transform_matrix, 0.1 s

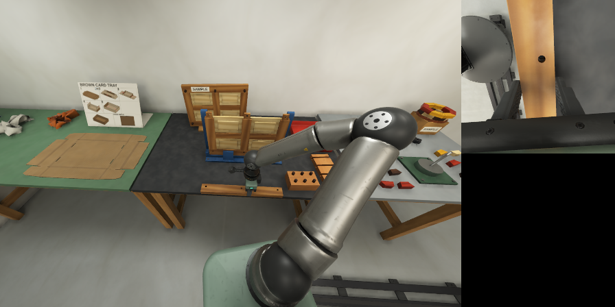R 383 -14 30, 0 -1 -100, 98 -21 0, 45. Base. Head -9 47. Camera 11 137 706, 67 -11 -73, -16 -99 0
matrix: 0.213 0.977 0.002 0.383 0.977 -0.213 -0.006 -0.014 -0.005 0.004 -1.000 0.030; gripper: 0.045
base: 0.000 0.000 0.000
head: -0.159 0.819

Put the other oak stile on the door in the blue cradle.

matrix: 0.213 0.977 0.004 0.383 0.977 -0.213 -0.004 -0.014 -0.003 0.004 -1.000 0.043; gripper: 0.034
